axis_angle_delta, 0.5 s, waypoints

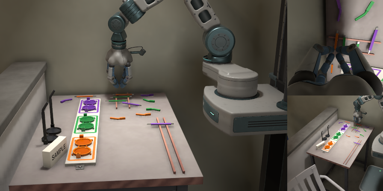R 463 -285 64, 0 -17 -99, 68 72 -12, 13, tips 0 -16 157, 16 0 158, 0 16 157, -16 0 157. Base. Camera 540 1222 494, -11 -94 -31, -99 12 0

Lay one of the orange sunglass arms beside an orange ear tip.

position: -1.2 -0.5 -3.9; rotation: 0.00 0.01 -1.00 6.7; gripper: 1.4; thumb: 0.0 0.0 0.0; index: 0.0 0.0 0.0; middle: 0.0 0.0 0.0; ring: 0.0 0.0 0.0
base: 0.0 0.0 0.0
